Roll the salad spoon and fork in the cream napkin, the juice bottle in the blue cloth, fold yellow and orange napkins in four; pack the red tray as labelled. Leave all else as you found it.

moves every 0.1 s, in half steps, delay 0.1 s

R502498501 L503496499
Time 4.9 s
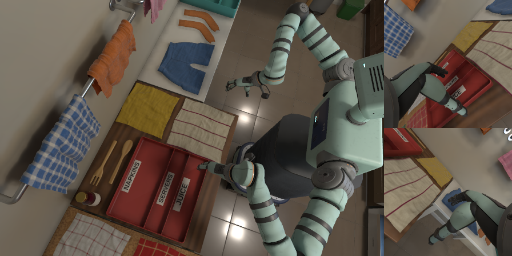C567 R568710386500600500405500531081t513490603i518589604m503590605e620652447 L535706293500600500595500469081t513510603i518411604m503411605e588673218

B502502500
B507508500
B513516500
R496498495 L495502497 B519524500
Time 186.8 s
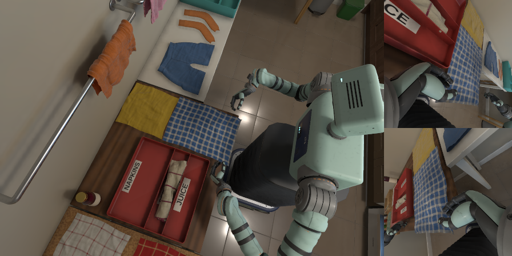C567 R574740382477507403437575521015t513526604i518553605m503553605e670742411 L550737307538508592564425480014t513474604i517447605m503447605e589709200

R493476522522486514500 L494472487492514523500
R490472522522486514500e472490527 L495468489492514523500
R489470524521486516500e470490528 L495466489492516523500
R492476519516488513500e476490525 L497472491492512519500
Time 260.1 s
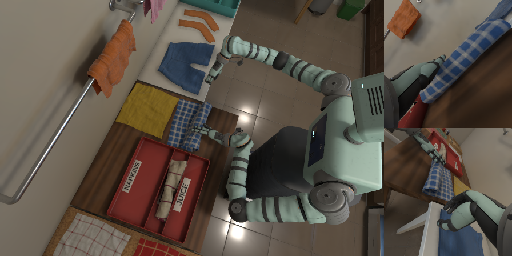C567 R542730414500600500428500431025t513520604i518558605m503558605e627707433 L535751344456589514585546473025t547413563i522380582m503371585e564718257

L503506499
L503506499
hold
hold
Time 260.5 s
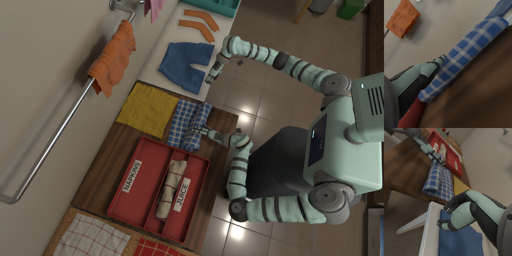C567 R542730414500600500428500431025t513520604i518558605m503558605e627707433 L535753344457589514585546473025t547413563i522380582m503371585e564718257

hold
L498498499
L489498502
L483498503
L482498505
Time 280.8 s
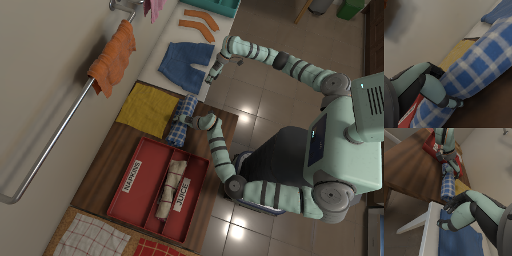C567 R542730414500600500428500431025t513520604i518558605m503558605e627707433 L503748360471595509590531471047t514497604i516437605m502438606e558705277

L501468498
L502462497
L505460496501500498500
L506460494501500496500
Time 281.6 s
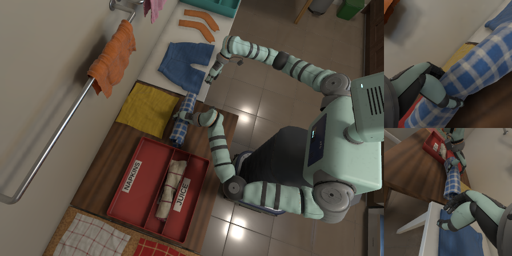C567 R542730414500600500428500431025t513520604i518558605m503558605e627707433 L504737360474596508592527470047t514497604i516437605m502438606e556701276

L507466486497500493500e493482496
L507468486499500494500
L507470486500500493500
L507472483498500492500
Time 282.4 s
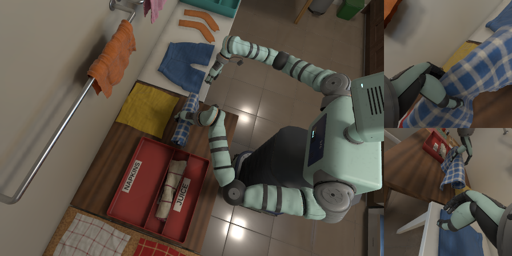C567 R542730414500600500428499431025t513520604i518558605m503558605e627707433 L506726353485599505594516469047t514497604i516437605m502438606e553695271

L509480472497500493500
L506486480498500496500
hold
hold
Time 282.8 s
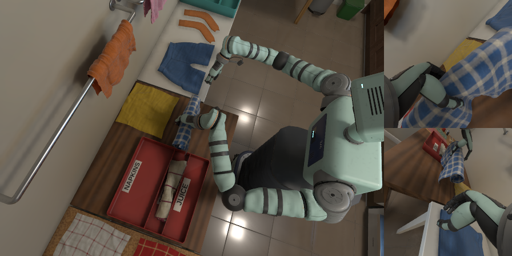C567 R542730414500600500428500431025t513520604i518558605m503558605e627707433 L508723348489599503594511469047t514497604i516437605m502438606e552693267

hold
hold
hold
L504494498501500498500
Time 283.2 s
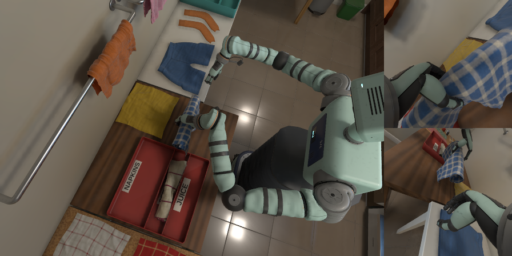C567 R542730414500600500428500431025t513520604i518558605m503558605e627707433 L508723348490599503594511469047t514497604i516437605m502438606e552693267

hold
hold
hold
hold
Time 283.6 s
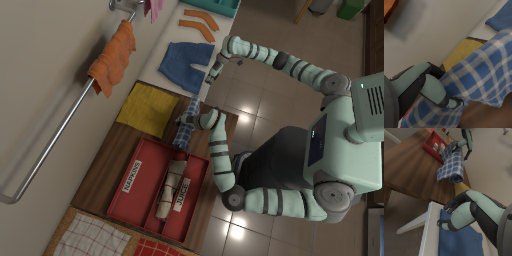C567 R542730414500600500428500431025t513520604i518558605m503558605e627707433 L508723348490599503595510469047t514497604i516437605m502438606e552693267

hold
hold
hold
hold
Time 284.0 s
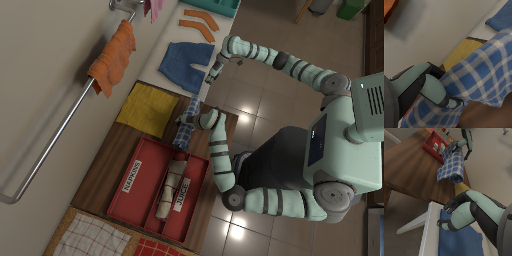C567 R542730414500600500428500431025t513520604i518558605m503558605e627707433 L508723348490599503595510469047t514497604i516437605m502438606e552693267

hold
hold
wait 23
L495476485
L490460472499500497500
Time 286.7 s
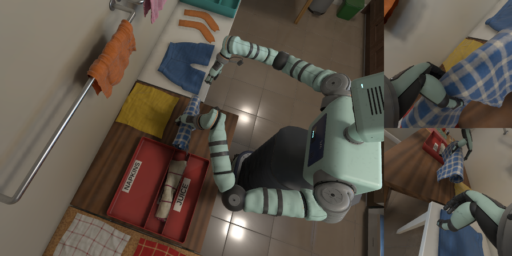C567 R542730414500600500428500431025t513520604i518558605m503558605e627707433 L508723347490599503595510469047t514497604i516437605m502438606e552693267

L490458465499500494500
L489464462499500494500
L489474459
L486482455499498497500
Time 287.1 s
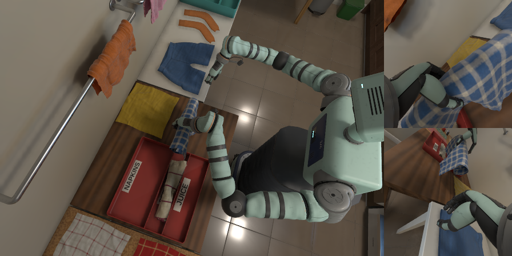C567 R542730414500600500428500431025t513520604i518558605m503558605e627707433 L505715340493600503595507469047t514497604i516437605m502438606e551689262

L483486450498498496500
L480488446498500496500
L480488444499500497500
L479488441499500497500
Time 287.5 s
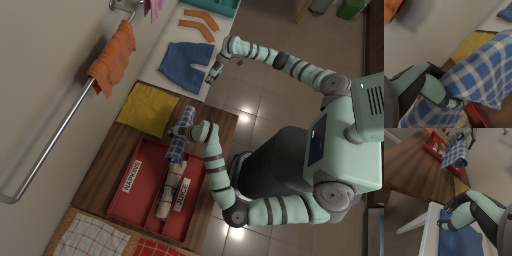C567 R542730414500600500428500431025t513520604i518558605m503558605e627707433 L500714329496600502595504469047t514497604i516437605m502438606e552688254

L479490438499500497500
L477490437499500497500
L477492437498500496500
L479492438
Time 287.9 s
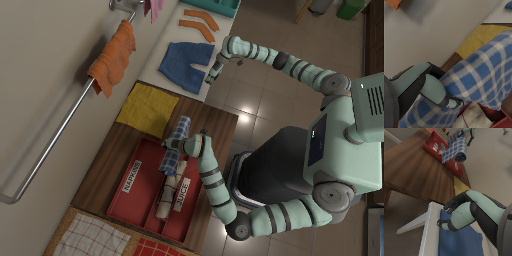C567 R542730414500600500428500431025t513520604i518558605m503558605e627707433 L495713315498600501595502469047t514497604i516437605m502438606e553687245

L481492442499500497500
L482492443
L482494443499498497500
L484496444498498496500
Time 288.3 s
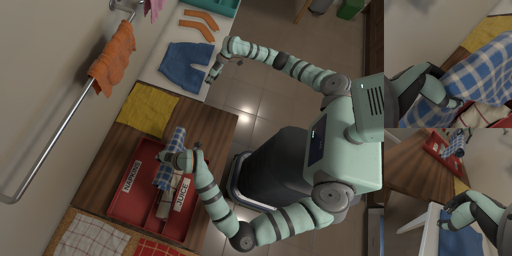C567 R542730414500600500428500431025t513520604i518558605m503558605e627707433 L490713302500600500595500469047t514497604i516437605m502438606e555686237

L486496445498500496500
L485498442498500496500
L485500442498500496500
L488500446501500496500
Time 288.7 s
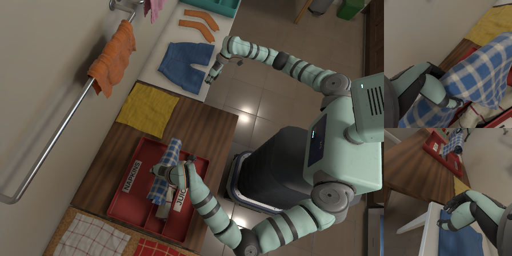C567 R542730414500600500428500431025t513520604i518558605m503558605e627707433 L486713289503600499595496469047t514497604i516437605m502438606e557685231

L490500453499500497500
L495502463498500496500
L500502478498500496500
L505502489498500496500
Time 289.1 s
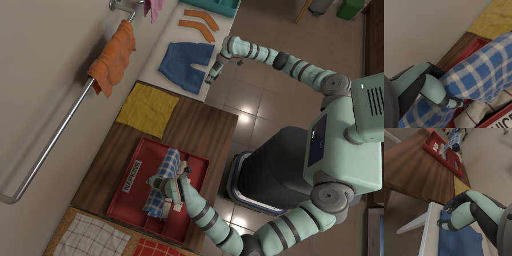C567 R542730414500600500428500431025t513520604i518558605m503558605e627707433 L484715280506600498595494469047t514497604i516437605m502438606e559685227

L514506493499500494500
L523508494499500494500
L529508493499500494500
L533510490499500494500
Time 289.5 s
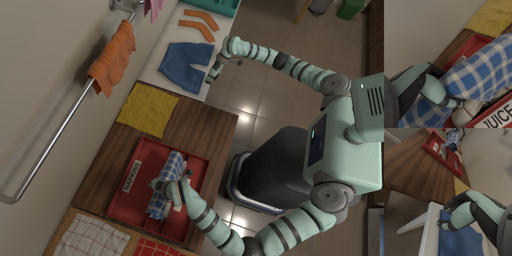C567 R542730414500600500428500431025t513520604i518558605m503558605e627707433 L487718278510599497595489469047t514497604i516437605m502438606e560686225

L531510489498500496500
L530510491499500494500
L528508494
L525510495499500497500
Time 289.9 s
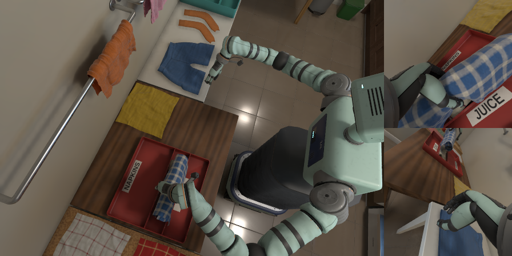C567 R542730414500600500428500431025t513520604i518558605m503558605e627707433 L493722276514599496594486469047t514497604i516437605m502439606e563686221

L524508492498500496500
L524506492
L525506495
L523508494499500497500
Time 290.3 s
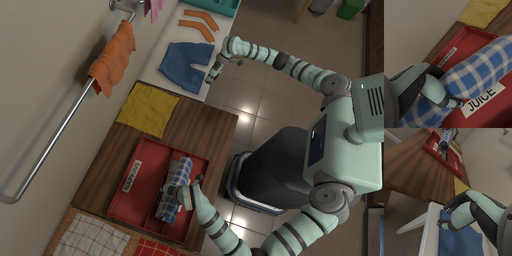C567 R542730414500600500428500431025t513520604i518558605m503558605e627707433 L498725274515599495594484470046t514497604i516437605m502439606e566687217

L522506493
L520504494499500497500
L514500497
L507496500501500498500
